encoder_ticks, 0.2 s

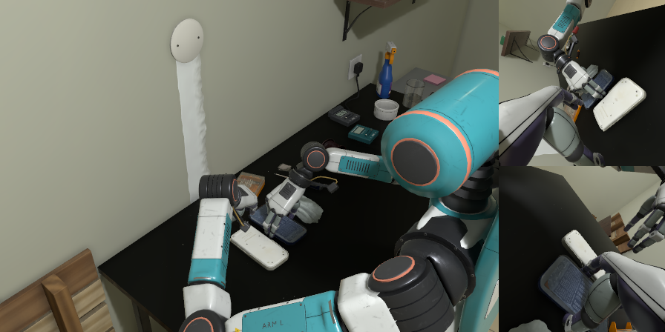R joints 42 39 -42 97 74 -69 -56, 527 -126 16, 19 -2 -98, 6 100 -1, 76, tips 14 2 122, 24 92 122, 7 92 123, -8 28 64, -17 31 56. L joints 58 32 -51 102 69 -70 -43, 552 26 124, 34 0 -94, 0 100 0, 92, tips 15 6 122, 24 -100 120, 7 -101 123, -8 -31 78, -18 -32 70. Torso joints 339. Camera -84 690 959, 54 -60 -59, -75 -66 -1
2522,2494,1570,3151,2891,1264,1415,76,14,2,122,24,92,122,7,92,123,-8,28,64,-17,31,56,2704,2413,1468,3210,2836,1254,1557,92,15,6,122,24,-100,120,7,-101,123,-8,-31,78,-18,-32,70,339

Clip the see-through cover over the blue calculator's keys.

2521,2494,1569,3149,2889,1265,1414,77,14,1,122,23,93,122,7,92,123,-8,28,63,-17,31,57,2704,2413,1468,3209,2836,1254,1557,92,15,7,122,24,-100,121,7,-101,123,-8,-31,78,-18,-32,71,339
